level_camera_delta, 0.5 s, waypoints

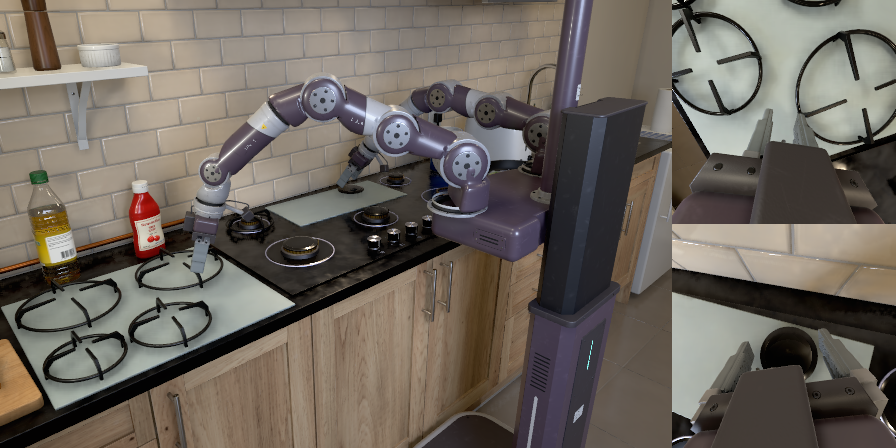R 32 557 1786, -51 82 26, 45 0 89, 94. L -321 526 1067, -28 96 -5, -19 0 98, 32. Base. Camera 1523, -1 38 93, 100 2 0

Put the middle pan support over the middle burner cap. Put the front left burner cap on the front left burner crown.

L496501386496450511500 B500500500
